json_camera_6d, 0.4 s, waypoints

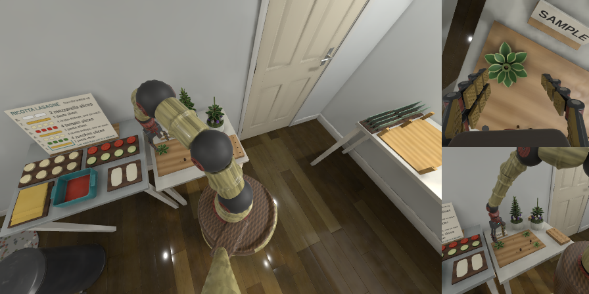R -413 -28 1025, 0 51 86, 65 -66 38, 84. Base. Camera 959, 0 -51 -86
{"arm": {"position": [-0.413, -0.028, 1.025], "rotation": [-0.760, -0.559, 0.331, 0.650, -0.656, 0.384], "gripper": 0.084}, "base": [0.000, 0.000, 0.000]}

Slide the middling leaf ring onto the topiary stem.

{"arm": {"position": [-0.430, -0.007, 1.040], "rotation": [-0.765, -0.557, 0.324, 0.645, -0.657, 0.390], "gripper": 0.084}, "base": [0.000, 0.000, 0.000]}
